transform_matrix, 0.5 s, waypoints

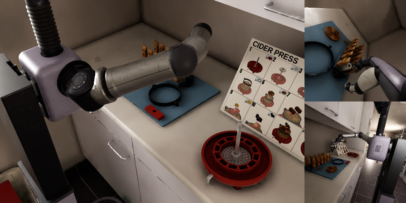R 548 -83 151, 10 -3 -99, 25 97 0, 38, tips 12 14 104, 20 65 105, 5 65 105, -8 34 55. Base. Camera -236 -894 868, 46 63 -63, 78 -63 -7
matrix: -0.963 0.250 0.097 0.548 0.249 0.968 -0.026 -0.083 -0.100 -0.001 -0.995 0.151; gripper: 0.038; thumb: 0.012 0.014 0.104; index: 0.020 0.065 0.105; middle: 0.005 0.065 0.105; ring: -0.008 0.034 0.055
base: 0.000 0.000 0.000

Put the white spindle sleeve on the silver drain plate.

matrix: -0.979 0.014 0.204 0.577 0.013 1.000 -0.004 -0.011 -0.204 -0.001 -0.979 0.108; gripper: 0.040; ring: -0.008 0.034 0.054
